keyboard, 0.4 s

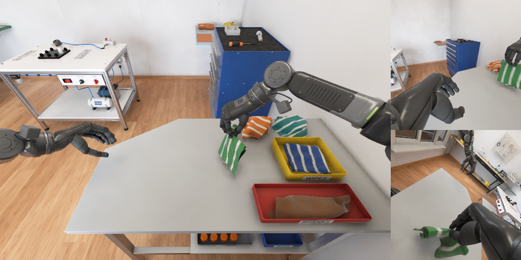R 121 403 415, 0 100 0, -100 0 0, 0, tips 15 35 125, 22 49 125, 3 50 126, -13 47 122, -28 49 109. L -272 404 357, 65 76 4, -13 17 -98, 36, tips 15 -22 124, 21 -72 125, 4 -73 125, -13 -73 121, -28 -74 109. Base. Head 0 40. Camera 574, 0 68 73, 100 0 0

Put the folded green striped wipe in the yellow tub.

R> d12 f2 w1 L> x1
